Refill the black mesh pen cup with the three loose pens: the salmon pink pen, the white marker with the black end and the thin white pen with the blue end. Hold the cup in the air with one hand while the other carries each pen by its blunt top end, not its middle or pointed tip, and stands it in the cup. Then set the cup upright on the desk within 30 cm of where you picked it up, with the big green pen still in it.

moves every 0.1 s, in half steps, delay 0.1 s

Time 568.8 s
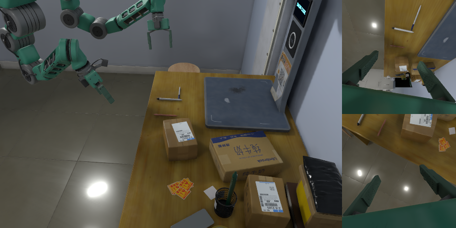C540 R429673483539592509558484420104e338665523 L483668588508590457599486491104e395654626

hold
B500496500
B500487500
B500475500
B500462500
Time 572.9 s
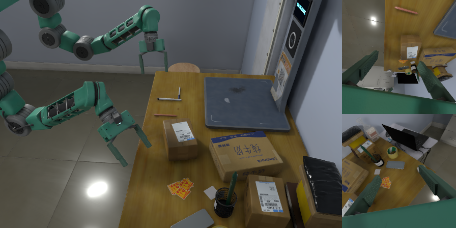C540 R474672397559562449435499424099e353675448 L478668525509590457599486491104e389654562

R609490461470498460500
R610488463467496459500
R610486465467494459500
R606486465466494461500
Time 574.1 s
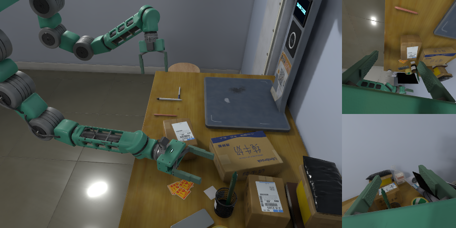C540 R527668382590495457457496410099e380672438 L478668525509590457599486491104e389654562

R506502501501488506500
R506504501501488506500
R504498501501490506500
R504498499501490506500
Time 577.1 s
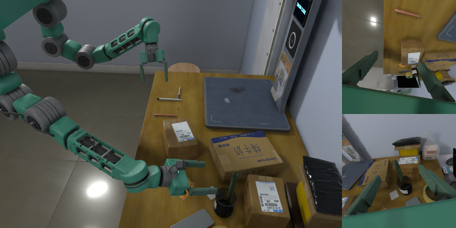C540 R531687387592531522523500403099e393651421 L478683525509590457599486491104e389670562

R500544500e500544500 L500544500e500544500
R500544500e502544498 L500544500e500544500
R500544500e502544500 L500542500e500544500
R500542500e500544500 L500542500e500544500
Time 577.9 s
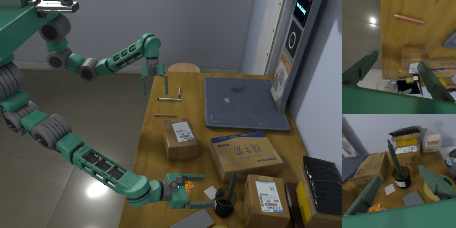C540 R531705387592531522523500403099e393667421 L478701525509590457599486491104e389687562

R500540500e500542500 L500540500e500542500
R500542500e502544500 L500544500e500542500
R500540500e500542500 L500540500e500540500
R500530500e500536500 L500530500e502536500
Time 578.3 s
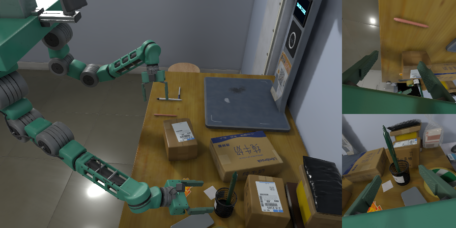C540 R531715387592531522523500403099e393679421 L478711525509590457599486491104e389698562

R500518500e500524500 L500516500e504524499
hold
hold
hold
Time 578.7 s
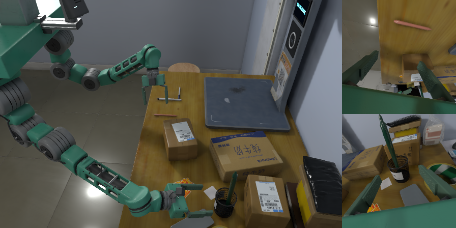C540 R531718387592531522523500403099e393682421 L478714525509590457599486491104e389701562

hold
hold
R507506503
R513512506e512510498
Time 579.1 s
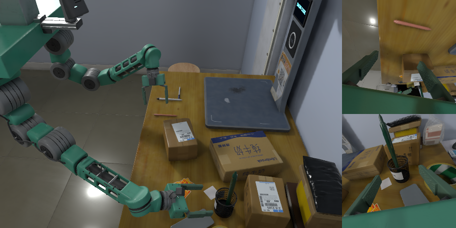C540 R531719387592531522523500403099e393682421 L478714525509590457599486491104e389701562

R526520510
R536524513
R545524513
R551528514500498500500
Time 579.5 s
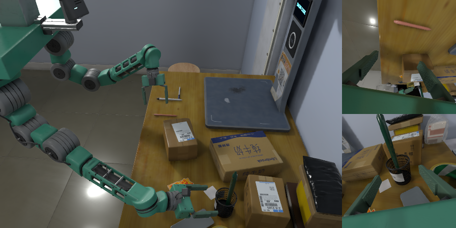C540 R538723390592531522524500403099e399682420 L478714525509590457599486491104e390702562

R553526516
R553520514
R546516511
R538516508
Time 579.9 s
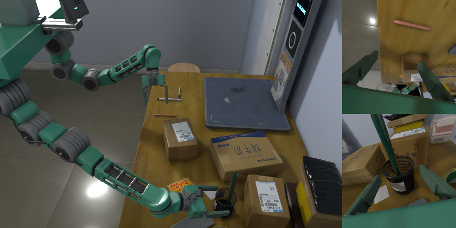C540 R550728393592531523525500403099e410679418 L478714525509590457599486491104e390702562

R525512506
R517510505
hold
hold
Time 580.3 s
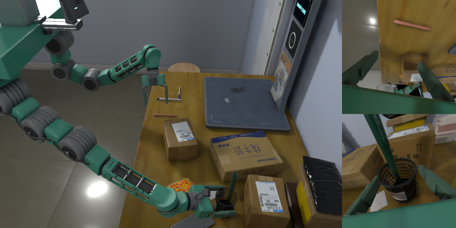C540 R554729394592531523524500403099e415677417 L478714525509590457599486491104e390702562

hold
hold
R500500500500500500472
hold
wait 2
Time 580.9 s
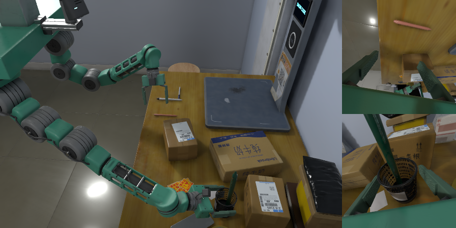C540 R554729394592531523524500403098e415677417 L478714525509590457599486491104e390702562

hold
hold
hold
hold
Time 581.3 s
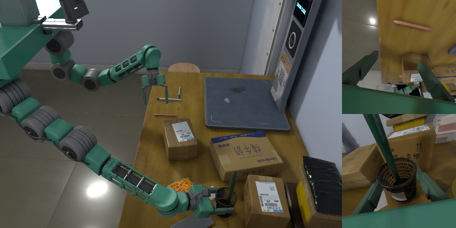C540 R554729394592531523524500403076e415677417 L478714525509590457599486491104e390702562

hold
R500502500500500500494
hold
hold
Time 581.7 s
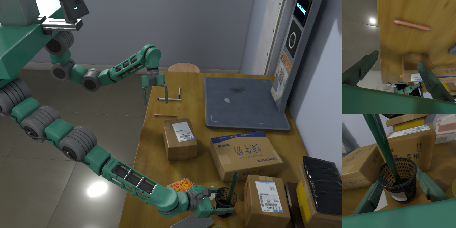C540 R554729394592531523524500403075e415677417 L478714525509590457599486491104e390702562

hold
hold
hold
hold
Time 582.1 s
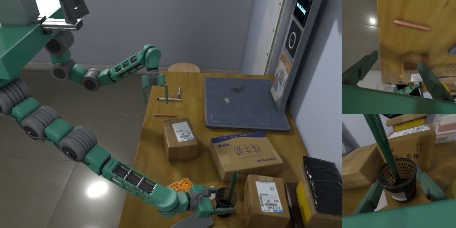C540 R554729394592531523524500403075e415677417 L478714525509590457599486491104e390702562

R498494500500500498500 L500500500500500500460
R496486503498498498500e487518506 L500500500500500500460
R493476507498496498500e479530507 L498500500500500500460
R488468512498494498500
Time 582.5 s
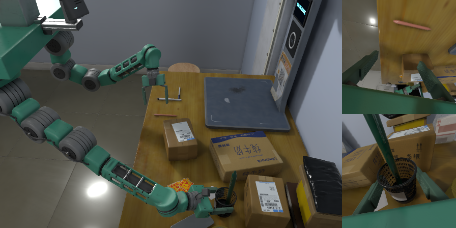C540 R553728394592531524525499403075e413680418 L478714525509590457599486491102e390702562

R481462519498490498500e471536511 L500500500500500500460
R476458526500488498500e470532513 L500502500500500500460e502504500
R467452537500486500500 L502500500500496500460
R461448549500484500500 L502500502500490502460
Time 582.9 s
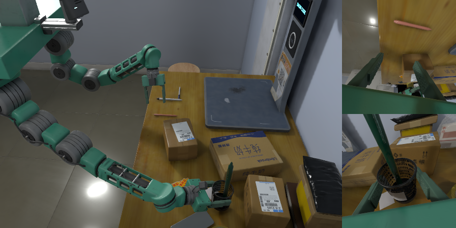C540 R548720399590530530532498405075e406686421 L478714525509590457599486491068e390702562

R454450558500480500500 L500502502503480504460
R448448567502478500500 L501504504505472503500
R443448576502478502500 L503504506503466504500
R440452582502478502500 L503506508503462504500
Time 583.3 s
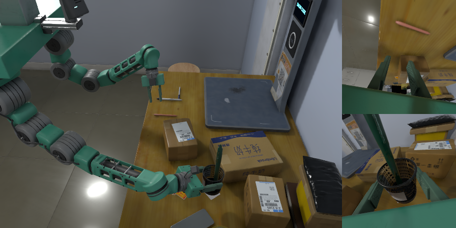C540 R538709411585531542544498410075e397691426 L478715525513591461599489507032e388704562

R439458588502480502500 L504506510503460504500
R439464590502480500500 L504508510503462504500
R438466595502480500500 L504508510500462502500
R438470597502480500500 L504510510500460500500
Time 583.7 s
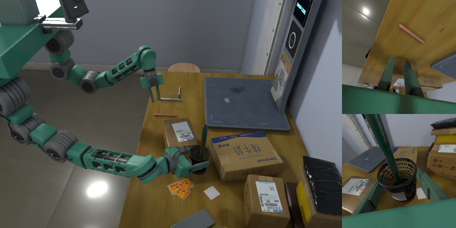C540 R525700429579531553556499417075e388695432 L479716527521592467593491535024e385707561

R440474596502482500500 L502512512500460500500
R440478596502482500500 L502512512500460500500
R438480599502482500500 L502512512498460500500
R438480599500482500500 L502514512498460500500
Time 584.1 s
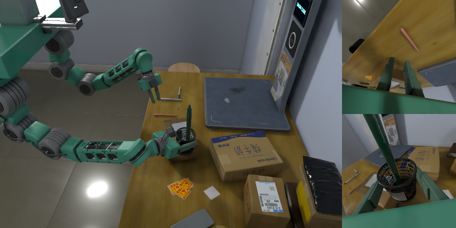C540 R514695447573531561565500424075e381698437 L479718529528592473582491557024e382709561

R440484598500482500500 L502516514496462499500
R440484598502484500500 L504516512495462497500
R438488599502484500500 L504516512495462497500
R440488596502484500500 L502518512495462497500
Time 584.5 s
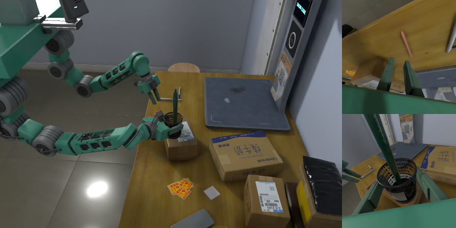C540 R500691470564531570574500433075e370700444 L480722532537591481559493581024e377713562

R440490596502484502500 L502520510495462497500
R442490594504486501500e460494516 L504520510493462495500e488510500
R443492588504486501500 L504520510493462493500
R448494581502486502500 L501522508493462493500
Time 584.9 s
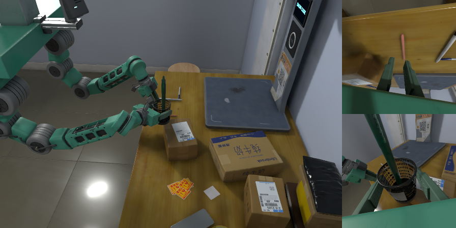C540 R489689487557531576580501440075e363701447 L481726534543590488537495593024e374715562

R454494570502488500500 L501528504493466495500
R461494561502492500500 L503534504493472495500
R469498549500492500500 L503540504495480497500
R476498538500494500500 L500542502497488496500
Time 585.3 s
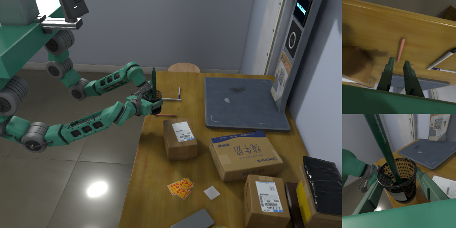C540 R478688504550530581584502447075e356701449 L481733536549587495511499599024e368719563

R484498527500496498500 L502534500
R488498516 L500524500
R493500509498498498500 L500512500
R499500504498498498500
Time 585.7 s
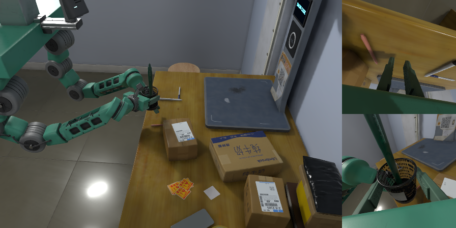C540 R474688509549530582586501449075e355701449 L481739536550586496508500600024e365720563

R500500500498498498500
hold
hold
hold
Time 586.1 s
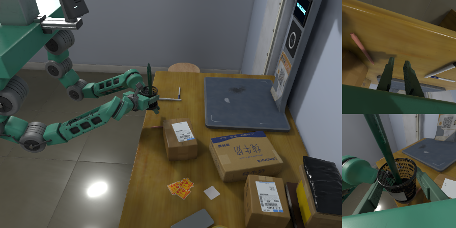C540 R474688510548531582586500450075e355701449 L481739536550586496508500600024e365720563

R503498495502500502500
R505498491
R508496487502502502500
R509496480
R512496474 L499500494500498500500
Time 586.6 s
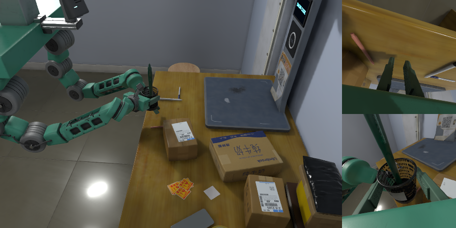C540 R475688507548530582586502449075e356700449 L481739536550586496508500600024e365720563

R515496465 L500500484500496500500
R520496460498502498500 L499498470500494500500
R522494456 L498496458498492500500
R523494454496502499500 L494496448500488502500
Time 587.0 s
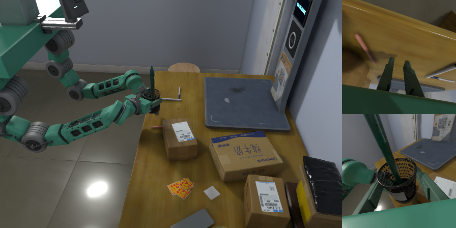C540 R479687500549530582586501448075e359700448 L481739531550586498504500600024e367720562

R521494454496502499500 L495498442500488502500
R520496456498504498500 L495500440500488500500
R517496463 L495502444500488500500
R513496470 L494502450500488500500
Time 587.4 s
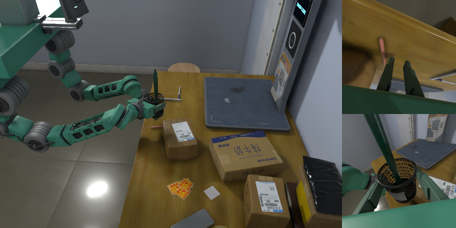C540 R483686491551532580585499447075e363699447 L480739519550587502495500600024e371719558

R512496476 L496502460500490500500
R510496484 L497502470
R505498491 L499502482498496500500
R501500496502502502500 L499500492
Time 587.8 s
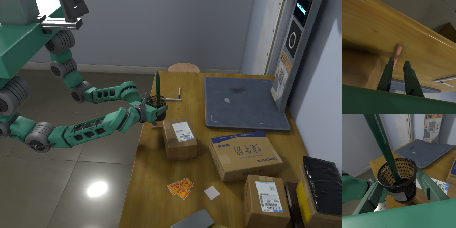C540 R485685486551532580585499447075e365698446 L479739512549587505489500599024e373718555

L499500496500500500500
hold
hold
hold
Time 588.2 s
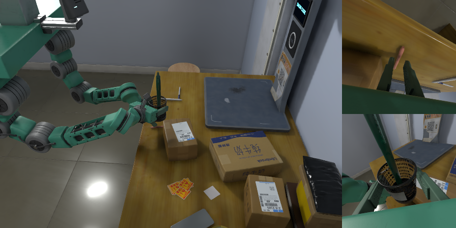C540 R485685486551531580584500446075e365698446 L479739511549587505489500599024e373718555

L500502502
L500508502
L500516500
L500522498
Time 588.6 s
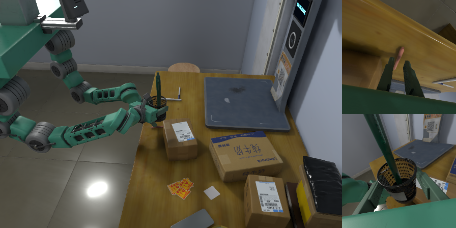C540 R485685486551531580584500446075e365698446 L479741511549587505489500599024e373718555

L500524498500502500500
L500522500
L500518500
L500512500
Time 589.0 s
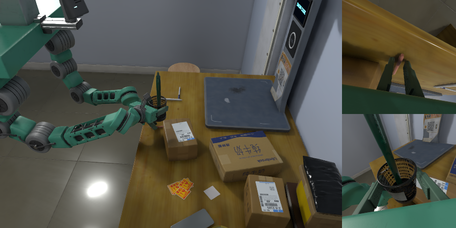C540 R485685486551531580584500446075e365698446 L479746511549587505490500599024e372719556

hold
hold
L500506500500500500476
hold
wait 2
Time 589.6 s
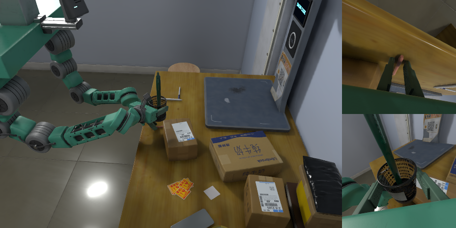C540 R485685486551531580584500446075e365698446 L479746511550587505490500599024e371719556

hold
hold
R502498498 L500502498
hold
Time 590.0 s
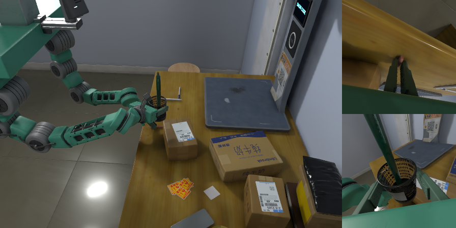C540 R485685486551531580584500446075e365698446 L479746511550587505490500599009e371719556

hold
hold
hold
hold
L500490500
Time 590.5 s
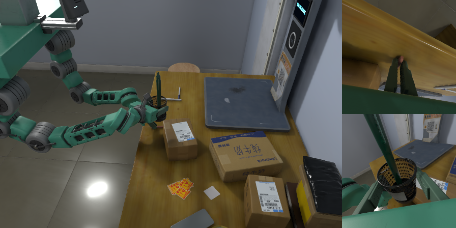C540 R485685486551531580584500446075e365698446 L479746511550587505490500599008e371719556

L498476500496496499500
L497456505490486498500
L493442509481476495500
L489426510470462492500
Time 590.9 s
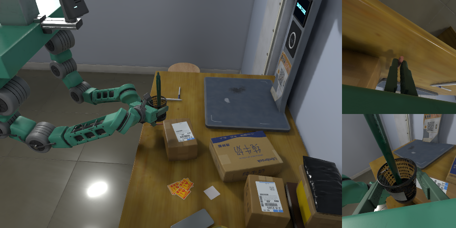C540 R485685486551531580584500446075e365698446 L478738512551586503481508598008e371719557

L484418513463452494500
L482408513456448493500
L480404513454446493500
L481402509455448495500
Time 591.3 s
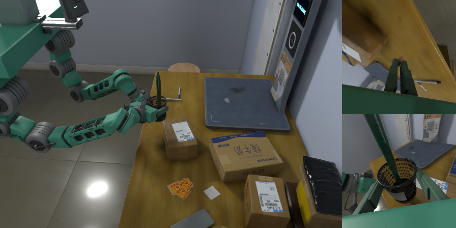C540 R485685486551531580584500446075e365698446 L474719514556583497449538577008e370718557

L482398503455448495500
L483394497453448497500
L484390490451448497500
L489392481451450497500
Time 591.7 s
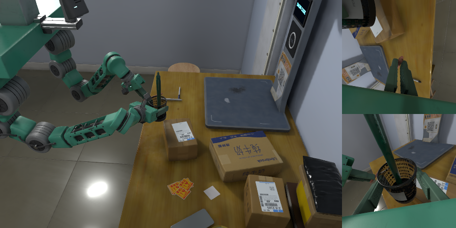C540 R485685486551531580584500446075e365698446 L470697514560579491428559535008e376714554

L494392473451452499500
L500396464452454501500
L505398457450454502500
L510402448448454502500
